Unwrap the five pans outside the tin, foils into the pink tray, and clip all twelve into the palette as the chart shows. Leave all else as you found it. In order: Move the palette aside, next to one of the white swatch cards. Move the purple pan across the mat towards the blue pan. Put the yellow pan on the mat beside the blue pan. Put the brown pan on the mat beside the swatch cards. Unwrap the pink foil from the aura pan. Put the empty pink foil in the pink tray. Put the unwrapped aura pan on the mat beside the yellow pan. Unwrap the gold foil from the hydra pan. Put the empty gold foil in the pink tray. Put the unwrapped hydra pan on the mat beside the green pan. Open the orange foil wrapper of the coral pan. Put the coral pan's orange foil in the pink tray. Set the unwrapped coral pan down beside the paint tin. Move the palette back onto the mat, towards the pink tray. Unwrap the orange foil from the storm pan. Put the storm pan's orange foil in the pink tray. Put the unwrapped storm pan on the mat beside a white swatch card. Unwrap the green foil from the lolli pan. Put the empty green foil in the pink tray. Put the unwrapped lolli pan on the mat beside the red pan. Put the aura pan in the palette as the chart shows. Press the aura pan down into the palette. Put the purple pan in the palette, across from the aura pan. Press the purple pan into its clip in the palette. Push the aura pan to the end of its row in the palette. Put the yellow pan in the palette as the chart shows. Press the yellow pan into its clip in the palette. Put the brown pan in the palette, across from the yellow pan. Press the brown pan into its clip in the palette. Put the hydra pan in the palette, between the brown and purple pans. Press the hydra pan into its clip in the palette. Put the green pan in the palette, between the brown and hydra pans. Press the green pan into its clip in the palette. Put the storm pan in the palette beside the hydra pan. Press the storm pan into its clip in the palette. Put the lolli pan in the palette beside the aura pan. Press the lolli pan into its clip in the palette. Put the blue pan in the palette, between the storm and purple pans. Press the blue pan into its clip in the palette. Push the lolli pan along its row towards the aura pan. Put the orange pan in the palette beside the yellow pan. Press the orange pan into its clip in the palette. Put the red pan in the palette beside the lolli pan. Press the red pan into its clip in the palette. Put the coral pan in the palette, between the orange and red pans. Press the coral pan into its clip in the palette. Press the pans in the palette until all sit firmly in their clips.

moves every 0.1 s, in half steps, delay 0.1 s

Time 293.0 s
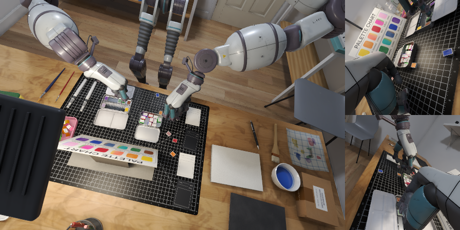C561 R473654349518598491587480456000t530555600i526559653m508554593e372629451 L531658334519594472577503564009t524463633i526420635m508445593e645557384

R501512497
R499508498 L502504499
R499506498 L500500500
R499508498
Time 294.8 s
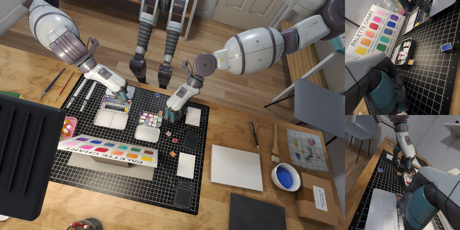C561 R473656349519598491587480456000t530555600i526559653m508554593e372630451 L532661334519594472577503563001t524458634i527429636m508445592e645559383

R500506500i500501500 L500498500t501496498i501504498
R500490500 L500480500501502502500m500500496
R494472501i499500500 L496462500505506504500t500495499i500504498m500500496
R473458506500498500500i500501501 L477456504510512506500t500497499i500503499m500500496e500464496
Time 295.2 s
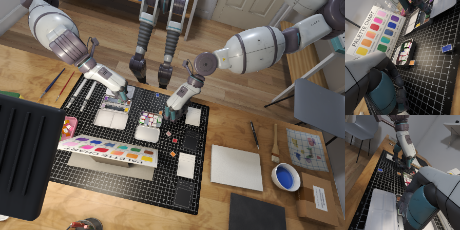C561 R473655349518598492587480456000t530555600i526559653m508554593e372630451 L532659334518594472578503563000t524458633i527429635m508446588e645559384

R449458515500496500500i500499500 L454462507516518507500m500500496
R423464522500494500500i500499500 L427478513522524506500i501502499m500499498
R408470523500494500500 L408492516526528506500
R402474525502494499500 L399498519527530508500i501503499e424466425
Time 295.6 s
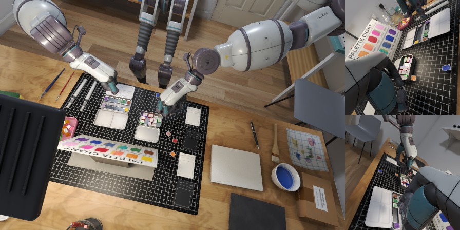C561 R461646352518598491589480458000t530554600i526560654m508554593e365623454 L521653336511598482586500551000t524458633i527429636m509445584e643552380

R406474524503494501500 L398500518527528508500t501496498i500503498m500500499
R416476521501494502500 L399500519527528508500i500504498m500500498
R432482517 L399500519528528510500m500500497
R449488512502496499500 L398500518528528510500m500499497e403482437
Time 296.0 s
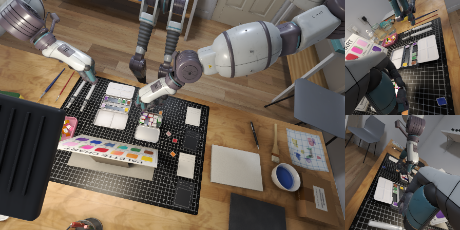C561 R443641357518598492590480462000t530554600i526560654m508554593e355614463 L500653341504600499595496532000t524458633i527429636m509445582e626545365

R464490509 L398502518527528508500e418530451
R482494505 L399504519527528508500e426558461
L403504519527528508500e423562465
R500500500 L412502519524524507500e430562472
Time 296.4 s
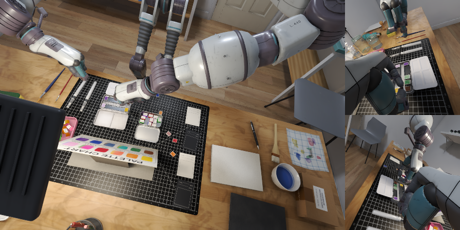C561 R437639358519598493591480463000t530554600i526560654m508554593e351609467 L479653346501598518599497512001t524458633i527429636m509444580e608548354

L426504518520520507500e441558480
R500500500 L445502512515514506500
L464502509511510503500
L481500503506506503500t501496499
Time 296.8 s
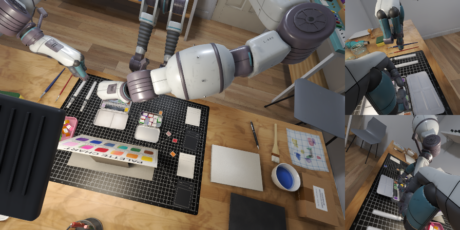C561 R436640358519598493591480463000t530554600i526560654m508554593e351610467 L465653350501595530600500498001t524458633i527429636m509444580e595559349

L494502501t500498499i500502499m500501502
R500500500 Lm500501503
Lm500501504
L501502502
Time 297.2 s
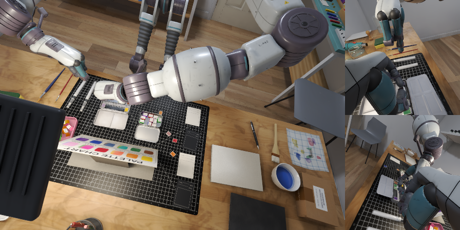C561 R437640358519598493591480463000t530554600i526560654m508554593e351610467 L463653350501595532600501496000t524458633i527429636m509445582e593562349

L503514501
L503526501
L503530501502500499500
L503524501
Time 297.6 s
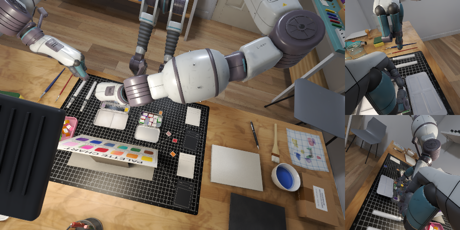C561 R437640358519598493591480463000t530554600i526560654m508554593e351610467 L464657351501595533600501496000t524458633i527429636m509445584e593564349

hold
L501504502e496492497
Le496492497
hold
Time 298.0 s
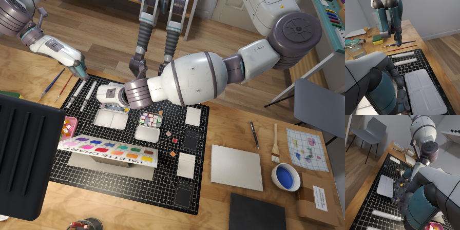C561 R437640358519598493591480463000t530554600i526560654m508554593e351610467 L464659351501594533600501496000t524458633i527429636m509445584e593565349

Lm500500501
Lt500499500i500501500
Lt500501500i500499500m500500499
Lm500500499
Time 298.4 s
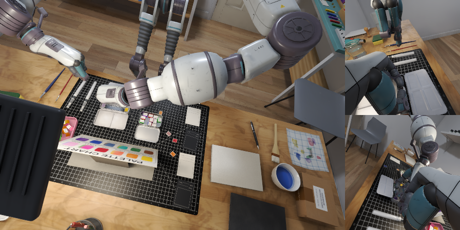C561 R437640358519598493591480463000t530554600i526560654m508554593e351610467 L464659351501594533600500496000t524458633i527429636m509445585e592565349

Lt500502500i500498500
Lt500504500i499495500m500500504
Lt500505500i499493500m500500506
Lt500503500m500500507
